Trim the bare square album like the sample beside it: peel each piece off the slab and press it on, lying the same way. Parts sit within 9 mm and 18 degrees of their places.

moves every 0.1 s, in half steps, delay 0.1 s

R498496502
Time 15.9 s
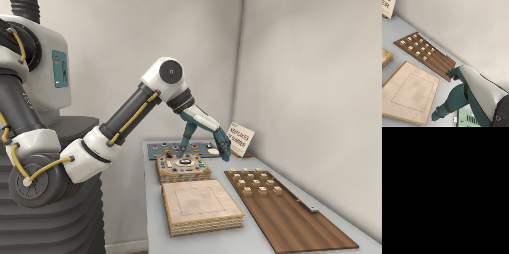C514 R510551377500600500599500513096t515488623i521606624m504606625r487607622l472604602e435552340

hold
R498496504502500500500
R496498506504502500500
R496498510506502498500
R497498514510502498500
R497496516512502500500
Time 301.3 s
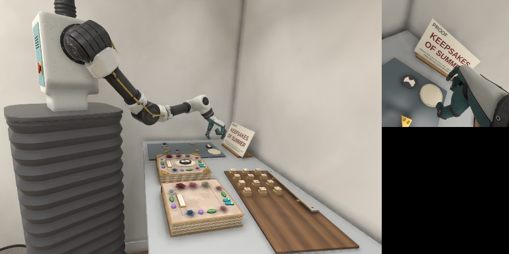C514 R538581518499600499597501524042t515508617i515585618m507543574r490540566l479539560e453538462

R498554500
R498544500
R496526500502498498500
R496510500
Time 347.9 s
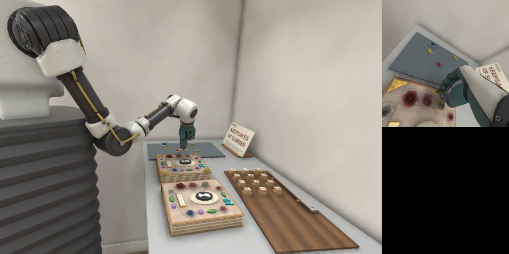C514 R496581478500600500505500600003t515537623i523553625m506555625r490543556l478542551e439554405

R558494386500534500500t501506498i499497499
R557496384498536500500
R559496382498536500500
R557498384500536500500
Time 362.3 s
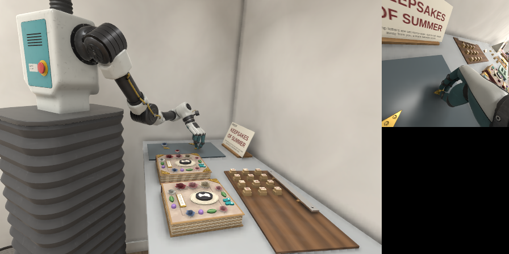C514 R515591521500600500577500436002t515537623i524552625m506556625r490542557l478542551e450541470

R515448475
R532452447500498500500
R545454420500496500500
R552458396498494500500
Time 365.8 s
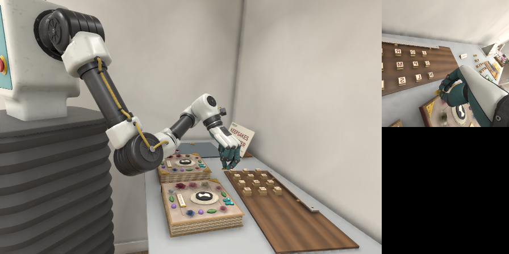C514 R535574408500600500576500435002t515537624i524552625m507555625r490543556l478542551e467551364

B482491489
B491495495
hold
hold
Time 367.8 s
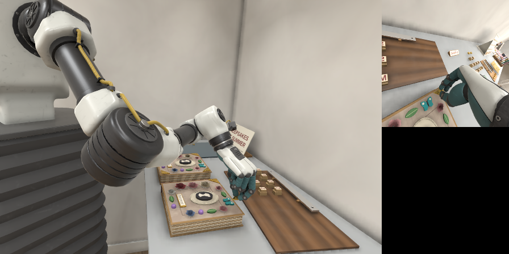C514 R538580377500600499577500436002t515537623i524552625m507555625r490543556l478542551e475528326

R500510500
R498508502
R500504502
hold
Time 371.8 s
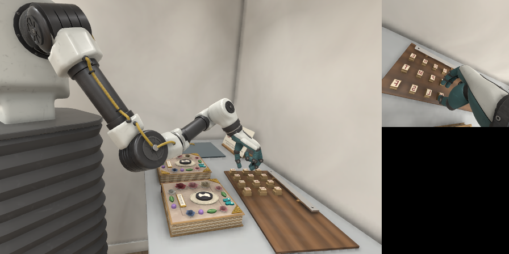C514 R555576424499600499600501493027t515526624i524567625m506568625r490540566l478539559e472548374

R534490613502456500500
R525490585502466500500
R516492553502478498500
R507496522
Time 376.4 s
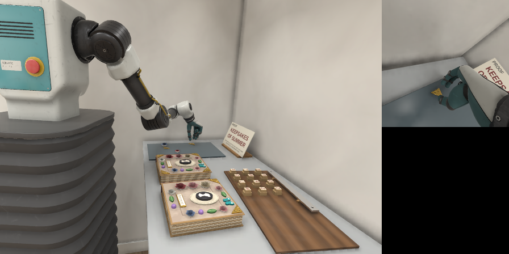C514 R507590549500600500564500577027t515526624i524567625m506568625r490540566l478539559e465543454

R502520500
R502524500500502500500
R500522498
R498516498
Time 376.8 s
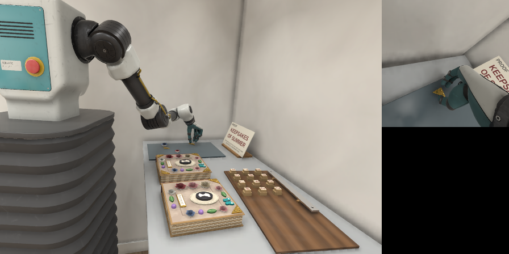C514 R508595550500600500564500576027t515526624i524567625m506568625r490540566l478539559e464542455

R498506498
R498500498
hold
hold
Rt500506500i500495500m500496500
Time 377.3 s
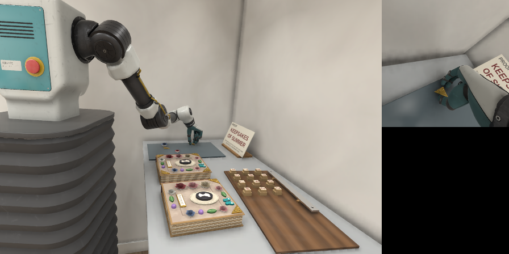C514 R508597550500600500564500576026t515526624i524567625m506568625r490540566l478539559e464542456

hold
Ri500495500m500495500
Rt500506500i500495500m500495500
Ri500495500m500496500
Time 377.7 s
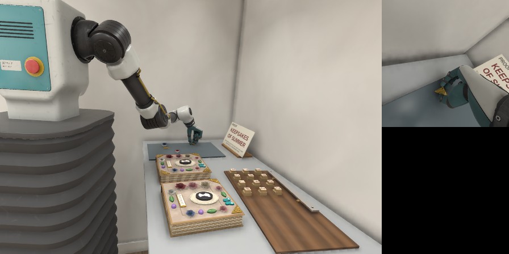C514 R508597550500600500564500576018t515530625i524562625m506563625r490540566l478539559e464542456

Rt500506500i500495500m500495500
Rt500502499i500494500m500495500
Ri500494500m500495500
Ri499493499m499500500
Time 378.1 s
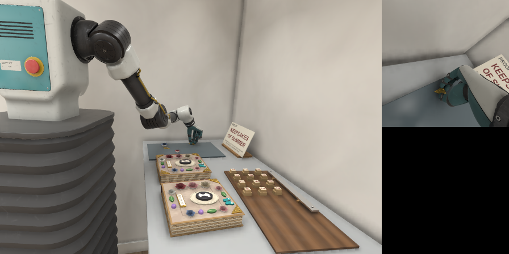C514 R508597550500600500564500576010t515532625i524557626m506558625r490540566l478539559e464542456

Rt501507498i499497498m500499499r500501499
Rt501511498i498496498m500497499r500501498l501500499
Rm500497499r500500497l501500498
Rt501508498i499497499r500500497l501500497
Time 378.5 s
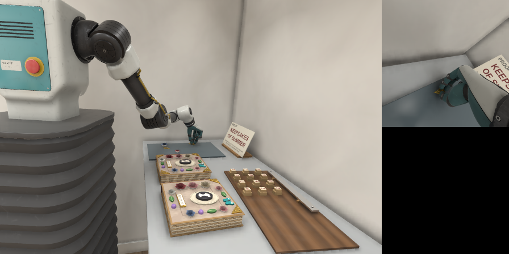C514 R508597550500600500564500576003t515538624i523554625m506557625r490541565l479539559e464542456

Rt501507498m500496498r500500497
Rt501508497i499496498r500500497l500500498
Rt501509497i499495498m500495497r500500497l500501498
Rt501511496m499494497l500501498
hold
R498496498t501513496i499493498m500493497r500501498l500501498
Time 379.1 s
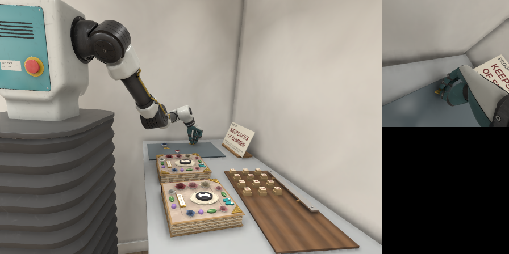C514 R508597550500600500564500576002t515538624i524554625m506557625r490540560l479540554e464542456

R498492498t502514495r500501498
R498486498
R498480498t501509497i498496498m499495497r500501498l500501498
R498464498
R498448496500498500500
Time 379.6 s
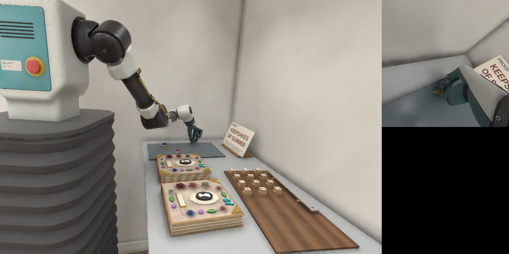C514 R508595550500600500565500576001t515539624i524554625m506557625r490541558l478541552e464542455

R496440490500492500500r499501499
R491444482500484500500
R485450471500470500500
R480456457500456500500
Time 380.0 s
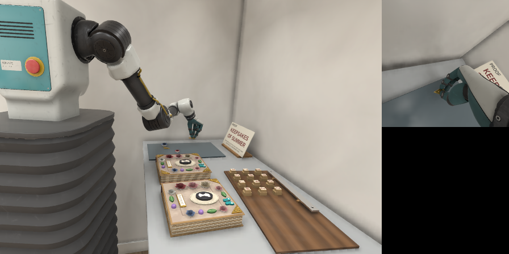C514 R507585548500600500560500580002t515539624i523554625m505557625r490542556l478542551e466543452

R472464447500448500500t502511496i499494498m500494498r500501499
R468472443500446500500t502512495m500493497
R462482443498446500500t502514494i498493497
R458488442498444500500i498493497
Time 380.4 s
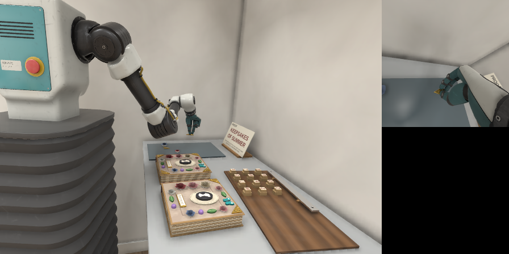C514 R503578539501600500531499595001t515539624i524554625m505557625r490543556l478542551e475547439

R454492440500444502500
R451492438500446502500
R449492434500446502500
R445492432500444502500
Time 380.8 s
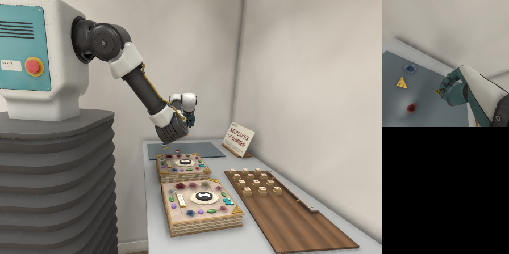C514 R493577525501600500488500599001t515539623i524554625m505557625r490543556l478542551e488544422

R443494430500444502500
R441494430498446502500
R441492428498446500500
R439492426500446500500
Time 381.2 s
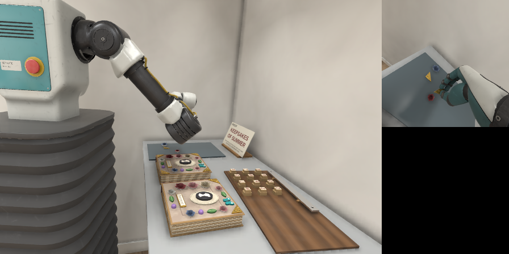C514 R483576513501600500456500590001t515539623i524554625m505557625r490543556l478542551e496540413

R439494426500446502500
R439494424498446502500
R439494422498446502500
R439494418500446502500
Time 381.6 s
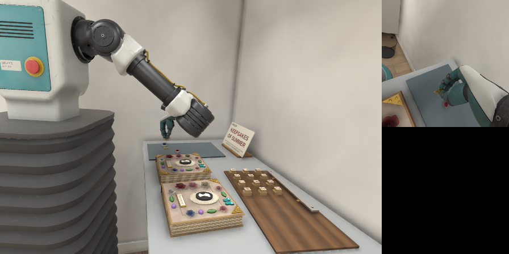C514 R471575498501600500426500567001t515539623i524554625m505557625r490543556l478542551e504530405

R441494418500446502500
R445494424498450500500
R458494442498462500500
R470496461500474500500
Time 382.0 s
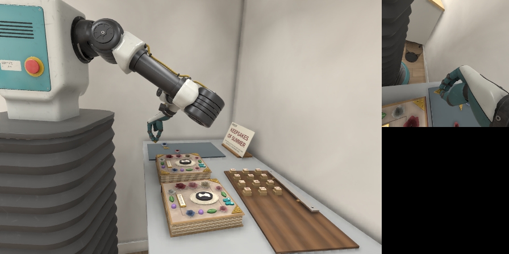C514 R459574481501600501406500535001t515539623i524554625m505557625r490543556l478542551e510522401

R485498483
Rt502508497i499495498m500495497
R498498502498500502500
hold
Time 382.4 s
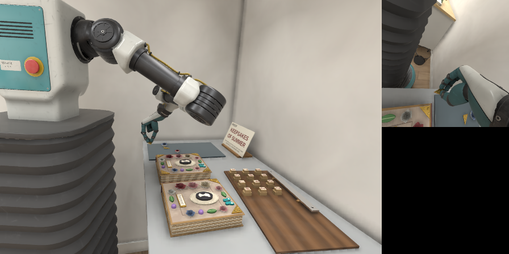C514 R456573476501600501403500524001t515539623i524554625m505557625r490543556l478542551e511520400

hold
hold
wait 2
R496500504
hold
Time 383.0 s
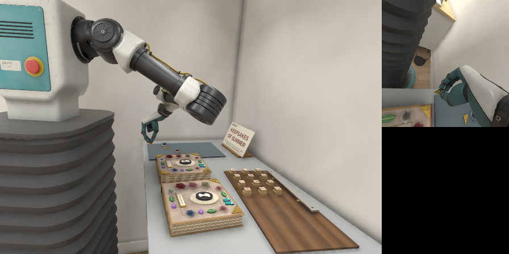C514 R456573476500600500403500524002t515538623i524554625m505557625r490543556l478542551e511521400

hold
R496498502500500498500
hold
hold
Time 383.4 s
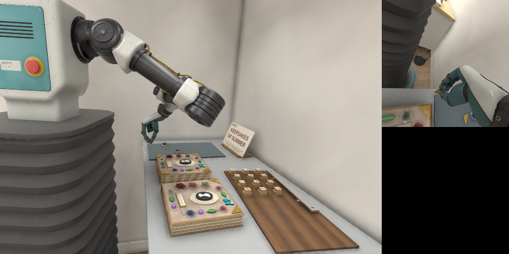C514 R456574476500600500403500524002t515538623i524554625m505557625r490543556l478542551e510523400

B498499496
B492498485
B483495469
B474493454
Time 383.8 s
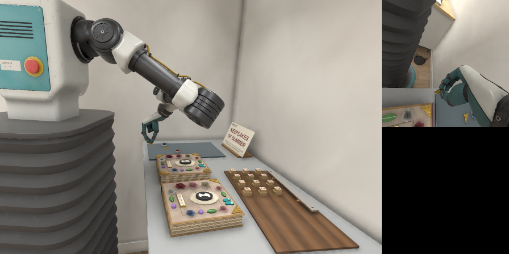C514 R457574475500600500403500526002t515538623i524554625m505557625r490543556l478542551e510523397

B468491441
R500496490 B463491432
B460490427
B460490428
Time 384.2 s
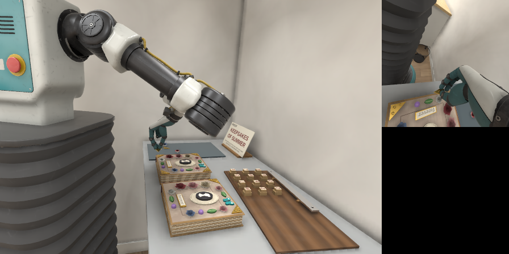C514 R471574450500600500409500540002t515538623i524554625m505557625r490543556l478542551e511521366

B462491431
B466492438
B474493451
B482495466
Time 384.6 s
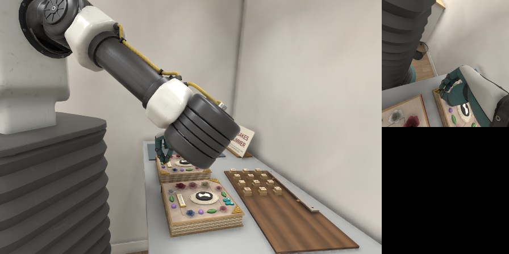C514 R481573418500600500418500558002t515538623i524554625m505557625r490543556l478542551e503523328

B491497483
hold
hold
hold
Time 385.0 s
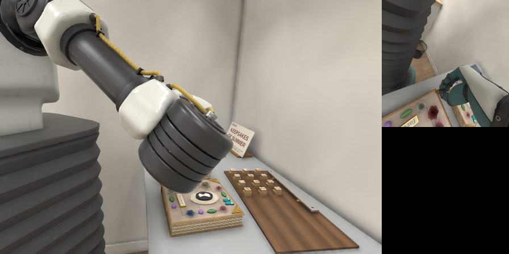C514 R483573408500600500422500563002t515538623i524554625m505557625r490543556l478542551e499524317

hold
hold
hold
hold
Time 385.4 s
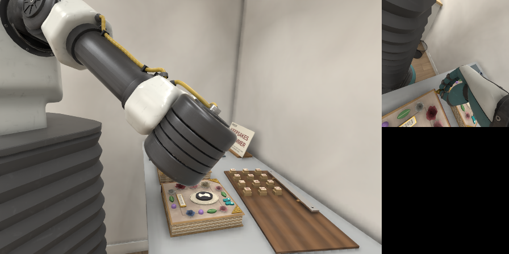C514 R483574408500600500422500563002t515538623i524554625m505557625r490543556l478542551e500522316

hold
hold
R498512504
R498526504
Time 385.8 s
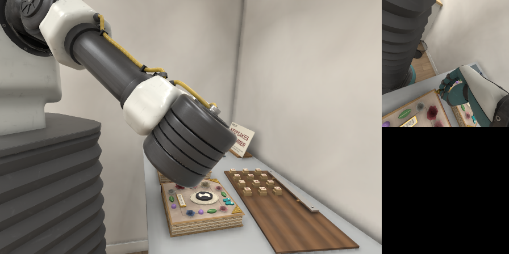C514 R483574408500600500422500563002t515538623i524554625m505557625r490543556l478542551e500522316

R500542504
R500546504
R498532502
R498512502
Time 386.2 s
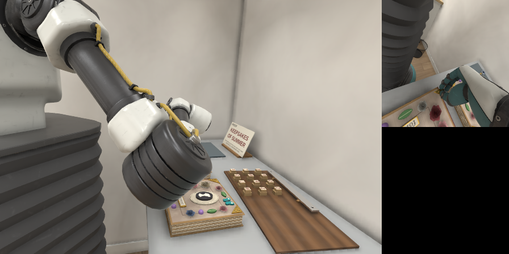C514 R483581408500600500422500563002t515538623i524553625m505557625r490543556l478542551e491533318

hold
R498498502500502500500
hold
R498498502
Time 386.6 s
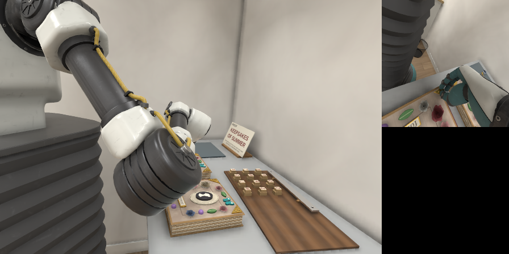C514 R483583408500600500423500563002t515538623i524554625m505557625r490543556l478542551e489535318

hold
R498502502
R496512502498498500500
R496520500
R496522502
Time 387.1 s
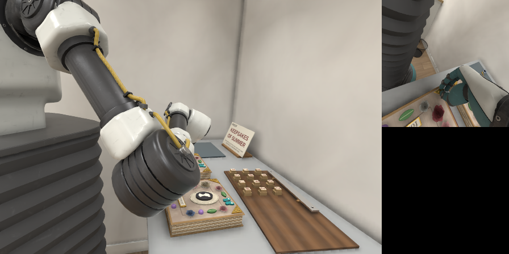C514 R483584408500600500422500563002t515538623i524554625m505557625r490543556l478542551e488536318

R498520502500498500500
R498516502
R498512502
R498510502
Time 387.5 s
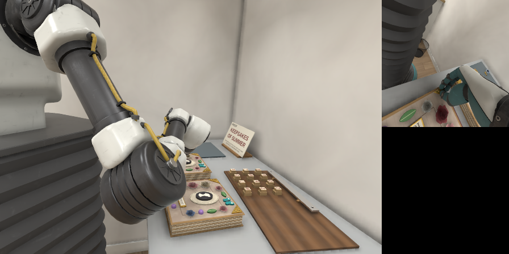C514 R483589408500600500422500562002t515538623i524553625m505556624r490543556l478542551e484541320

R498510500t502511496m500495498
Rt502513496i498495498m500494498
Rt502515495i498494498
hold
